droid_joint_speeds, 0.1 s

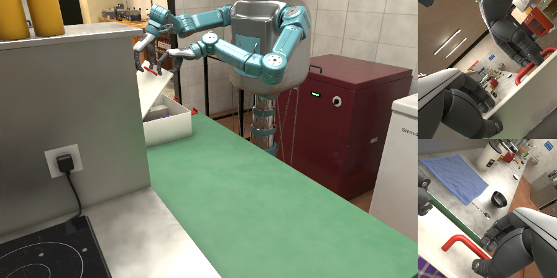R joints 86 0 -60 55 40 -86 45, 638 -19 290, -7 0 -100, 100 0 -7, 25, tips 15 27 124, 21 66 125, 4 67 125. L joints 60 31 -60 109 2 -70 62, 606 100 283, 58 -6 -82, -81 9 -58, 24, tips 15 -27 125, 21 -66 126, 4 -66 126. Torso joints 369. Base. Camera 1095 1280 601, -45 -78 -44, -86 51 -3

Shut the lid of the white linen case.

[-0.07, 0.05, -0.01, 0.11, -0.03, 0.00, 0.05, 0.74, 0.000, 0.000, 0.000, 0.000, 0.000, 0.000, 0.000, 0.000, 0.000, 0.00, 0.00, 0.00, 0.00, 0.00, 0.00, 0.00, 0.78, 0.000, 0.000, 0.000, 0.000, 0.000, 0.000, 0.000, 0.000, 0.000, 0.000, 0.000, 0.000, 0.00]
